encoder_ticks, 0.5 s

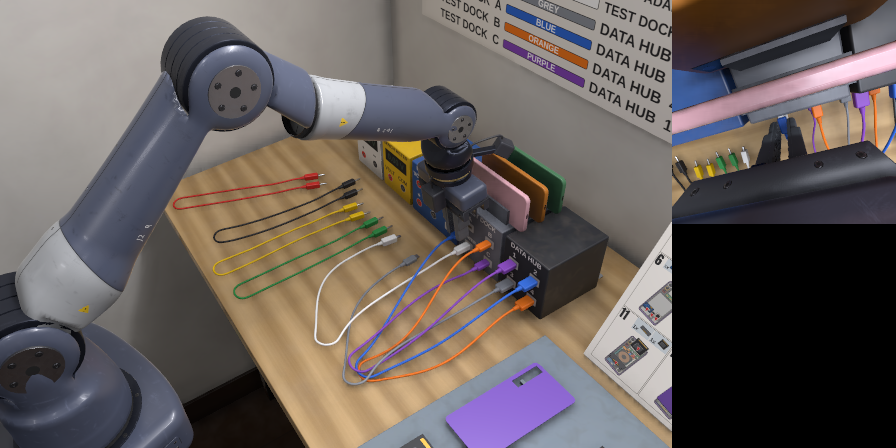R joints 19 57 58 0 57 0, 640 -204 80, 14 -5 -99, -33 -94 0, 12. Torso joints 488. Camera -18 -600 771, 53 54 -66, 65 -75 -9
2270,2694,2704,2050,2697,2043,12,488

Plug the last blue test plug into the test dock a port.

2269,2717,2659,2050,2726,2044,0,488
